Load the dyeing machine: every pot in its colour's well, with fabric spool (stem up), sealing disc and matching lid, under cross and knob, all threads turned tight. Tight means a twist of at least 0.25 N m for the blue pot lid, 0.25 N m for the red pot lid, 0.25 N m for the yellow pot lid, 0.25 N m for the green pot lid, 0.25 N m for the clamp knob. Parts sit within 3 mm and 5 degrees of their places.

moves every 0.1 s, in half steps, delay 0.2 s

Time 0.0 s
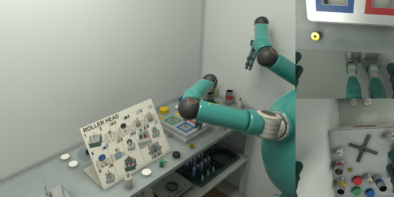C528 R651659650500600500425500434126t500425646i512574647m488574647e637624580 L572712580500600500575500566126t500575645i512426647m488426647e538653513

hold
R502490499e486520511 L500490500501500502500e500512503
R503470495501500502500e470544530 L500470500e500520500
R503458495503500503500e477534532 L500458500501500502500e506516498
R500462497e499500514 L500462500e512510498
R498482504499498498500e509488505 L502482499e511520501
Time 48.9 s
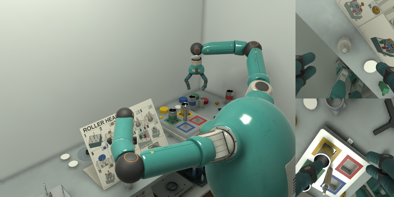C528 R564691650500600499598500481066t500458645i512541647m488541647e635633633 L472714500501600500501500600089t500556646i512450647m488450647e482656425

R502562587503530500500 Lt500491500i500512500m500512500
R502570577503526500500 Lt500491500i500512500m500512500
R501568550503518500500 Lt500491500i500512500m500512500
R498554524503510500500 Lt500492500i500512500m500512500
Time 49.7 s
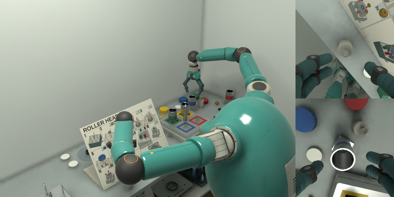C528 R565712676500600500588500452066t500458645i512541647m488541647e626642636 L472716500501600500498500600043t500536646i512476647m488476647e482656425

Lt500494498i500507498m500507498
Lt500496500i500501500m500501500
L500508500t500497500
L501522502
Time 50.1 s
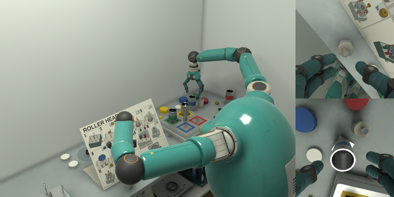C528 R565712676500600500588500452066t500458645i512541647m488541647e627642636 L472716500501600500498500600025t500524645i512481646m488481646e482656425

L501534502500500503500
L501542502i500499500m500499500
L500540500t500494500i500506500m500506500
L500532500i500506500m500506500
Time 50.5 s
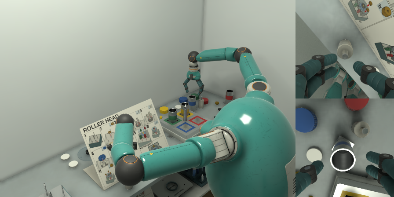C528 R565712676500600500588500452066t500458645i512541647m488541647e627642636 L472721500499600500497500600024t500522646i512480647m488480647e482659426

L500520500t500494500
L500510500t500494500i500506500m500506500
Lt500499500i500501500m500501500
Lt500496499i500504499m500504499
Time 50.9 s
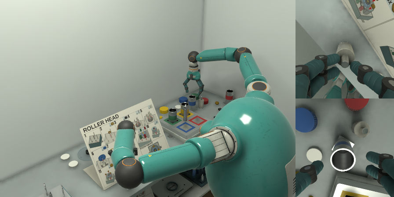C528 R565712676500600500588500452066t500458645i512541647m488541647e627642636 L472727500499600500498500600013t500516646i512486647m488486647e481661426

Lt500497500i500503500m500503500
Lt500496499i500503499m500503499
Lt500494497i500505498m500504498
Lt500495498
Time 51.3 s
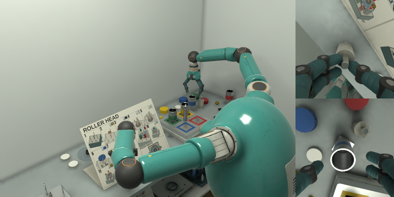C528 R565712676500600500588500452066t500458645i512541647m488541647e627642636 L472727500499600500498500600007t500512646i512488647m488489647e481661426

Lt500495498i500506498m500503499
hold
hold
R495512496 L500480500
R488526494 L500456500
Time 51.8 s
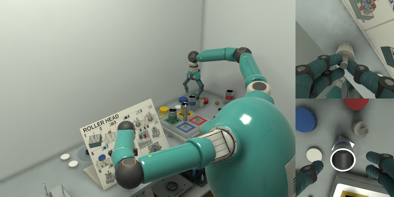C528 R565712676500600500588500452066t500458645i512541647m488541647e627642636 L472727500499600500498500600003t500511645i512488647m488493645e481661426

R489534496 L500432500500502500500
R496536498t500504500i500496500m500496500 L501416504500504500500
R499532498t500512500i500488500m500488500 L504410522500506500500e492474522
R502528499t500512500i500488500m500488500 L506412541499508498500e480482543
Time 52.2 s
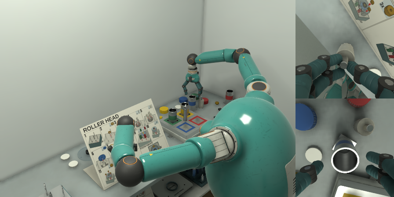C528 R563717675500600500588500452066t500458645i512541647m488541647e625645637 L472716500499600500499500600003t500511645i512488647m488493645e482656426

R500516500t500511500i500489500m500489500 L508416552499510498500
Rt500506499i500495499m500495499 L509416557500510500500
R500502500t500514496i500489497m500489497 L510420558500508500500e478476573
Rt500522492i500482495m500483495 L510422558500508500500e487456568
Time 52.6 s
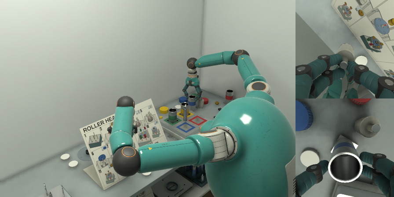C528 R563722675500600500588500452043t500470646i512530647m488530647e624646637 L474697509500600500505500600003t500511645i512488647m488494645e477653437

Rt500521493 L508438549500508500500e495454552
Rt500521493i500482495m500483496 L506456534e501460534
Rt500520494i500483496m500484496 L502480516500502500500e501480517
Le501492504
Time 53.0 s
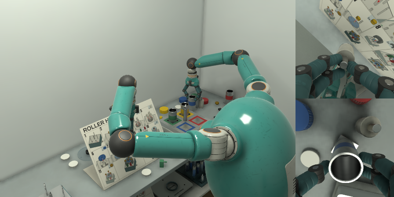C528 R563722675500600500588500452040t500472645i512529646m488528646e624646637 L476682521500600500511500599003t500511645i512488647m488494645e476644449

Rt500519494m500485496
Ri500484496
Li500507497
Rt500518495m500486497
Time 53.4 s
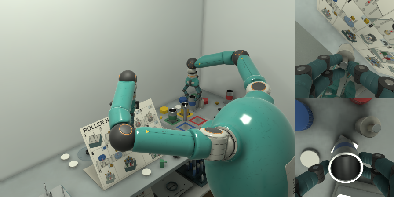C528 R563722675500600500588500452040t500471645i512529646m488528646e624646637 L476680522499600500511500599003t500511645i512488647m488494645e476643450

R500496500i500485497 L500500500
R500478500
R503456498
R515440483500498500500
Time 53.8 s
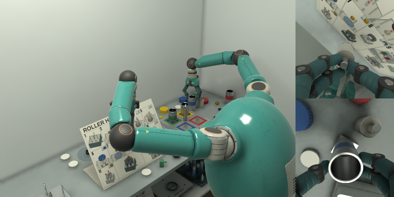C528 R563722675500600500588500452040t500471645i512529646m488528646e624646637 L476681522499600500511500599003t500511645i512489647m488494645e476643450

R533438461t500517495i500486496m500487497
R552450439499496498500t500516496m500488497e573466484
R559464423497494500500t500515496i500487497e584474481
R551476412497494500500m500489497e576488481
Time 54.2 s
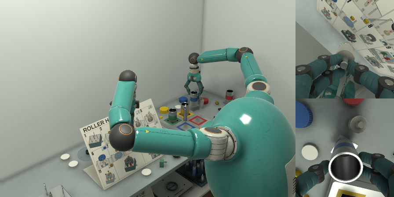C528 R568710669500600500588500453040t500471645i512529647m488528646e635639635 L476680522499600500511500599003t500511645i512489647m488494645e476643449

R534482403499494498500i500488497e559494482
R513486396499494498500t500515496e537492486
R499492394499494498500e514492492
R485492395499494498500t500514496e494492499
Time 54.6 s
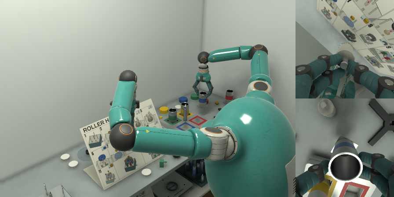C528 R577706650500600500590500457041t500471645i512529647m488528646e649637631 L476680522499600500511500599003t500511645i512489647m488494645e476643450

R476496397499494498500e475492504
R472496395497494500500e464488505
R472498395497494500500e458484505
R473496397499494498500e448482505
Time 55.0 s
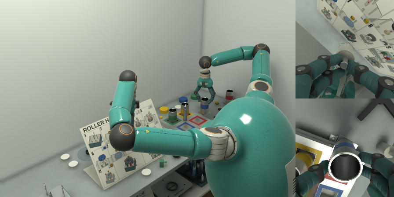C528 R574706627501600501592499462041t500471645i512529647m488528646e645635631 L476680522499600500511500599003t500511645i512489647m488494645e476643450

R474496398499494498500e434482503
R471496401499494498500e428480502
R465496403497494500500e416478497
R449498421497492500500
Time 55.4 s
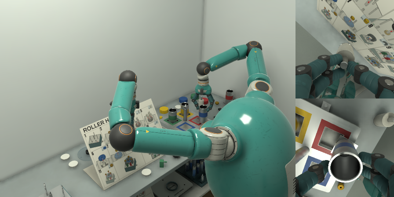C528 R568705604502600500594498466041t500471645i512529647m488528646e631631632 L476680522499600500511500599003t500511645i512489647m488494645e476643450

R428498450500490500500
R417498501500492500500
R420500544497492500500
R439500555
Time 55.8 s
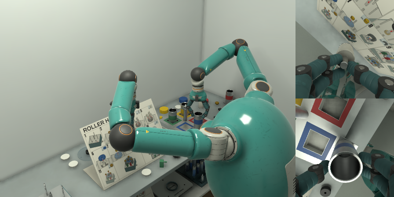C528 R555705590502600500596498472041t500471645i512529647m488528646e611629631 L476680522499600500511500599003t500511645i512489647m488494645e476643450

R460498543500496500500e486502498
R480496523501498502500
hold
hold
